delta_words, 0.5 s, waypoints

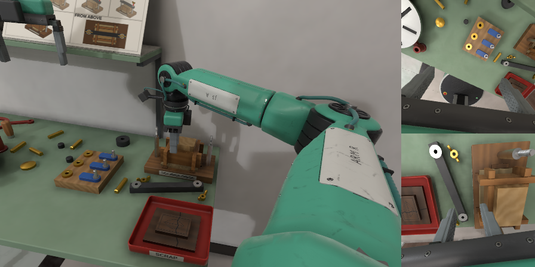R -45 354 532, 1 100 0, 2 0 100, 40. L -377 129 508, 0 100 0, 99 0 17, 110. Camera 503, 5 50 86, 100 -10 0

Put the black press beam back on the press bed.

R left 14 down 102 near 44 ccw 8 L away 1 tipaway 0
